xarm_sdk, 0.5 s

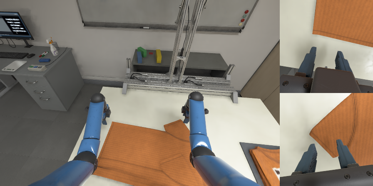R 620 -314 136, 7 -1 -100, -98 17 -7, 46. L 610 230 136, 7 -1 -100, -98 17 -7, 46. Base. Head 0 45. Camera 111 0 892, 71 0 -71, 0 -100 0
right.set_servo_cartesian([620.0, -314.2, 135.7, -175.9, 0.1, -99.8])
right.set_gripper_position(418)
left.set_servo_cartesian([609.9, 229.7, 136.1, -175.7, 0.4, -99.6])
left.set_gripper_position(419)
base.move(0.0, 0.0, 0.0)
head.move(-0.1, 45.1)

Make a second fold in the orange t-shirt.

right.set_servo_cartesian([661.0, -314.6, 144.8, -179.5, 0.0, -101.7])
left.set_servo_cartesian([646.5, 204.9, 144.8, -179.7, 0.1, -102.0])
base.move(-0.1, 0.0, 0.0)
